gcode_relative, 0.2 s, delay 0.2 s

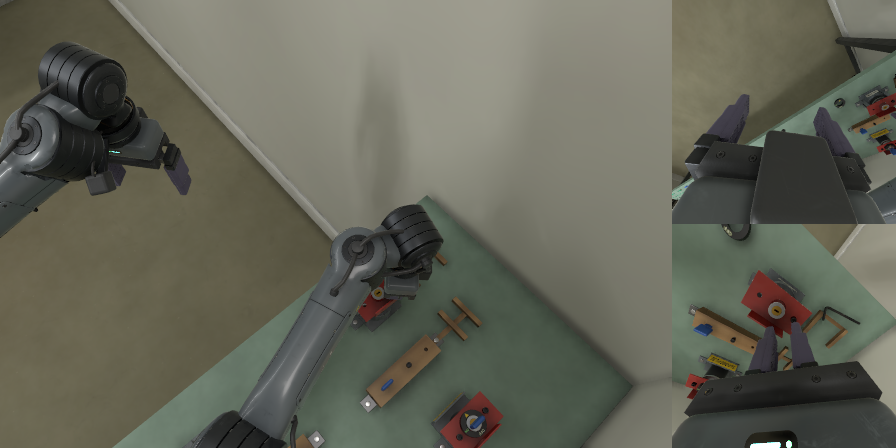R 457 -467 112, 0 0 -100, 100 8 0, 22. L 504 -73 293, 0 0 -100, 0 -100 0, 94. Base. Camera 175 -411 910, 43 7 -90, 16 -99 0

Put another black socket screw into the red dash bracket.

T1 G91 G1 X-4.5 Y-2.0 Z0.8 A0.1 B0.2 C24.1 S22.4
